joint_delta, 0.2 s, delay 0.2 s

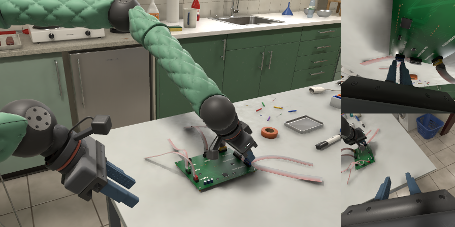R joints 96 65 -108 124 -134 47 -122, 762 -274 169, 66 24 -71, 34 -94 0, 41. L joints 90 14 -114 68 -121 70 -79, 1031 65 45, 50 33 -80, -55 83 0, 10. Torso joints 667. Camera 882 -697 536, -10 90 -43, 99 11 1

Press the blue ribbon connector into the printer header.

R500498500496503499498500 L490495498487499492497500 T499
